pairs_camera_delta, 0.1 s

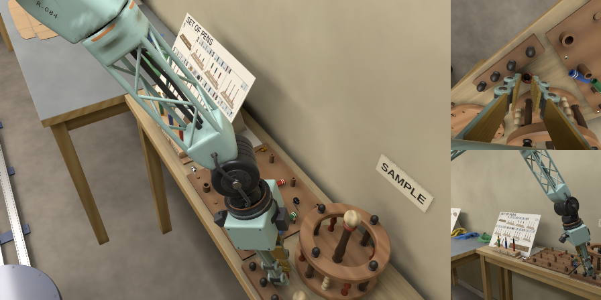R 126 273 911, 33 73 60, 27 -68 68, 24. Camera 869, 0 -71 -71

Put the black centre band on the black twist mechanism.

position x=+0 y=+0 z=+0 grip=-24
